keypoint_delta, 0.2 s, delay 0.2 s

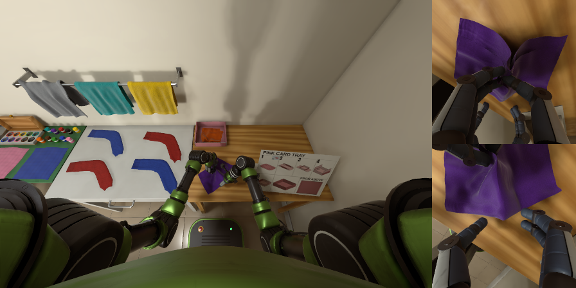R 65 886 300, -14 97 18, 73 -2 68, 57, tips 0 -38 145, 12 37 147, -12 37 147. L -18 890 369, 13 98 -14, 65 2 76, 0, tips 0 6 141, 12 -7 144, -12 -7 144. Base. Head 0 57. Camera 950, 0 84 54, 100 0 0

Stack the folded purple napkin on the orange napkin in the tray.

R490510512514504490503503488t500500500i500500500m500500500 L500500500t500489494i500509496m500510496 B500500500
